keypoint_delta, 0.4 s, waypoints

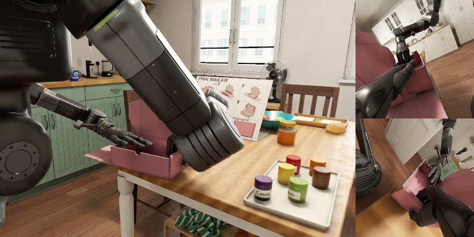R 15 319 776, 9 98 15, -92 2 39, 12, tips 16 37 123, 21 65 125, 4 63 125, -13 61 122, -27 61 109. L -179 349 859, 34 87 -36, -81 46 35, 30, tips 58 -102 74, 26 -141 101, 4 -154 101, -17 -145 98, -40 -122 85. Base. Camera 353, 0 22 97, 100 -1 0

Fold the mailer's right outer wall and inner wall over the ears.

R499501500496500502504499499t500501500i500500500m500499500r500500500l500500500 L499504500495502499502498496t501500501i500497496m500501500r500501500l499499500 B500500500
